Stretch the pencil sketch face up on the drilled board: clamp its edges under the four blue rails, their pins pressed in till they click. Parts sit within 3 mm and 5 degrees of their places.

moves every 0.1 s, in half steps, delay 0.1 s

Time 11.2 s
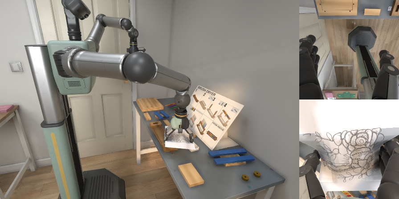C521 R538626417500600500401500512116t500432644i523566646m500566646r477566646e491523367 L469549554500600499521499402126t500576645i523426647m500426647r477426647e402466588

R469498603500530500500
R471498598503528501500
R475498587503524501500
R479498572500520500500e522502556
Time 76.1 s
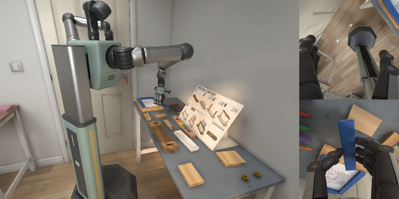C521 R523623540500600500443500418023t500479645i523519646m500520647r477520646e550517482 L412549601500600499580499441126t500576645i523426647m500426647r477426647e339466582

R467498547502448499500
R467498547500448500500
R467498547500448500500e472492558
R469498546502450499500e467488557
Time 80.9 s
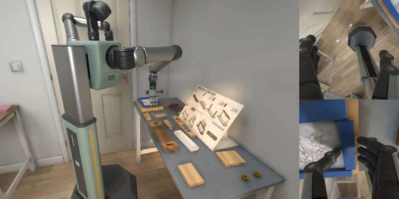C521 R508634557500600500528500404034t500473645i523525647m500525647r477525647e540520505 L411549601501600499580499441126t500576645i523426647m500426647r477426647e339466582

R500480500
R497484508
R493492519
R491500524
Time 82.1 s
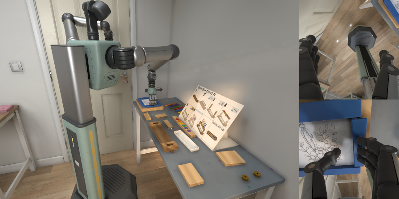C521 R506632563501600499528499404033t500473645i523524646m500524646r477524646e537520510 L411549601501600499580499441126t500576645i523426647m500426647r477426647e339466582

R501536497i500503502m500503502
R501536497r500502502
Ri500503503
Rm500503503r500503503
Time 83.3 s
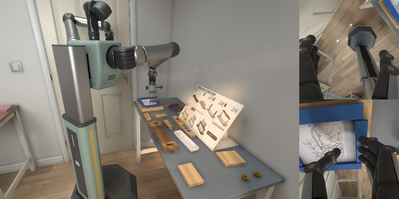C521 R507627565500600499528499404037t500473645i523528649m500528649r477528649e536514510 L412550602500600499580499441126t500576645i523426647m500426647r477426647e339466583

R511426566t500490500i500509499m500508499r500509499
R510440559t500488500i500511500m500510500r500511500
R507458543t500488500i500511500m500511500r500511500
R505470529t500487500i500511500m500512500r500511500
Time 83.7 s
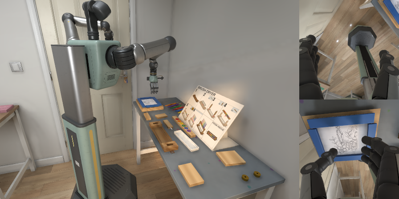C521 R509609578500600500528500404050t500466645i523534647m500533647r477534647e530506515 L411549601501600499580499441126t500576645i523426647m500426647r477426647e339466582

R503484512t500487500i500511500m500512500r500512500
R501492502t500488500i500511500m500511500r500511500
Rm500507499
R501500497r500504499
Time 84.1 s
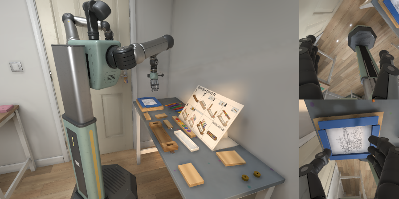C521 R510604584500600500528500404081t500450645i523549647m500549647r477549647e527504517 L411549601501600499580499441126t500576645i523426647m500426647r477426647e339466582

hold
Rm500501500
R500500496
R500502496
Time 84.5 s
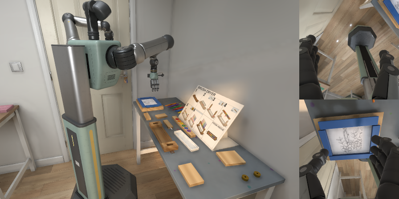C521 R510604584500600500528500404089t500446645i523553647m500553646r477553646e527504517 L411549601501600499580499441126t500576645i523426647m500426647r477426647e339466582

hold
hold
R501498497
hold
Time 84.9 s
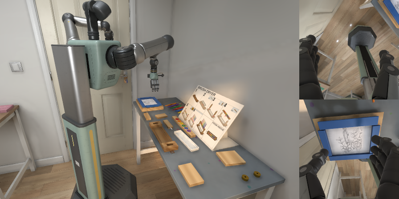C521 R510604584500600500528500404090t500446645i523553647m500553647r477553646e527505517 L411549601501600499580499441126t500576645i523426647m500426647r477426647e339466582

hold
hold
hold
hold
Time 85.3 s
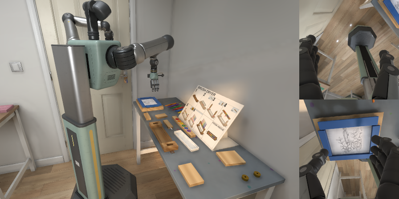C521 R510604584500600500528500404090t500446645i523553647m500553647r477553646e527505517 L411549601501600499580499441126t500576645i523426647m500426647r477426647e339466582

hold
hold
hold
hold
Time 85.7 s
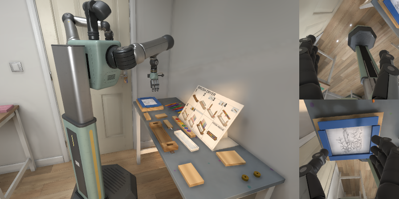C521 R510604584500600500528500404090t500446645i523553647m500553647r477553646e527505517 L411549601501600499580499441126t500576645i523426647m500426647r477426647e339466582

done
